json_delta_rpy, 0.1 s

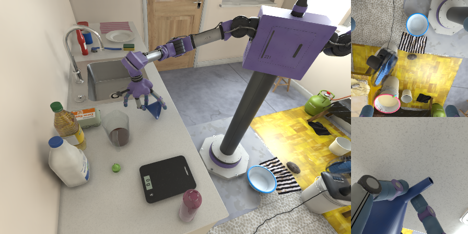R 498 -652 973, -2 16 -99, -99 -11 1, 12, tips 0 -15 178, 117 0 176, -1 17 178, -117 0 176. L 329 363 1302, 0 0 -100, 0 -100 0, 195, tips 0 110 179, 110 0 179, 0 -110 179, -110 0 179. Camera 1167 -320 1677, -67 -15 -73, -29 95 7

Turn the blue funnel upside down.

{"right": {"position": {"x": 0.2, "y": -2.3, "z": -3.4}, "rotation": {"roll": -1.9, "pitch": -0.2, "yaw": 0.0}, "grip": 0.00}}
